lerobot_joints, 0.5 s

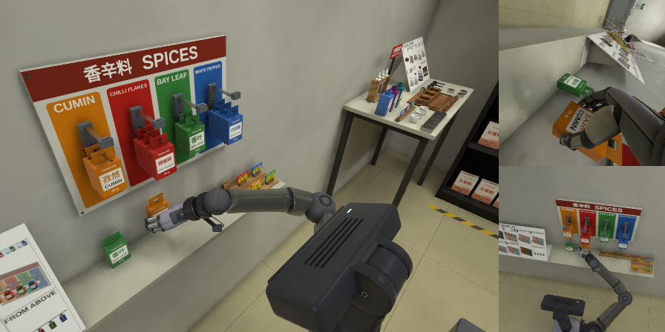R joints 113 43 85 98 -96 -37 -42, 605 -14 888, 83 -3 -56, 4 100 0, 54, tips 13 5 104, 18 71 105, 3 72 105, -11 71 102. Torso joints 491. Base. Camera 32 271 1522, 53 -61 -58, -73 -68 4
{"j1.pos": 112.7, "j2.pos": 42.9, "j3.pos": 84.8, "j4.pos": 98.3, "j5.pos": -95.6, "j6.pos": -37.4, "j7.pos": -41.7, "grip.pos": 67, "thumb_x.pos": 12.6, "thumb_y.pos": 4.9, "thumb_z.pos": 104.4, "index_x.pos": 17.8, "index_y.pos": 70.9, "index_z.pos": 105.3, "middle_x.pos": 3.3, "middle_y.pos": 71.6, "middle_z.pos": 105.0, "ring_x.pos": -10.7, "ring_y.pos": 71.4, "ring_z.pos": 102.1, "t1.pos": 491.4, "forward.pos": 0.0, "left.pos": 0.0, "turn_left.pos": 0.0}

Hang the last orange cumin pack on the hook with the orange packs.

{"j1.pos": 125.1, "j2.pos": 32.7, "j3.pos": 91.2, "j4.pos": 94.1, "j5.pos": -88.4, "j6.pos": -49.9, "j7.pos": -35.1, "grip.pos": 48, "thumb_x.pos": 12.9, "thumb_y.pos": 14.7, "thumb_z.pos": 104.3, "index_x.pos": 17.6, "index_y.pos": 65.7, "index_z.pos": 105.2, "middle_x.pos": 3.4, "middle_y.pos": 69.3, "middle_z.pos": 104.8, "ring_x.pos": -10.6, "ring_y.pos": 70.1, "ring_z.pos": 102.5, "t1.pos": 491.4, "forward.pos": 0.1, "left.pos": 0.0, "turn_left.pos": 0.0}
